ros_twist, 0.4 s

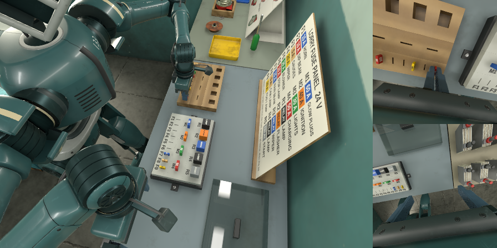R 342 -318 251, 0 0 -100, 0 -100 0, 110. L 331 194 38, 0 0 -100, -2 -100 0, 5. Base. Camera 473 -401 726, -13 55 -82, 98 21 -2

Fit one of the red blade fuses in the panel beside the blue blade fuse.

right_twist: {linear: {x: 0.000, y: 0.000, z: 0.000}, angular: {x: 0.00, y: 0.00, z: 0.00}}
right_gripper: {position: 0.110}
left_twist: {linear: {x: 0.000, y: 0.000, z: 0.010}, angular: {x: 0.00, y: 0.00, z: 0.00}}
left_gripper: {position: 0.000}
cmd_vel: {linear: {x: 0.000, y: 0.000}, angular: {z: 0.000}}
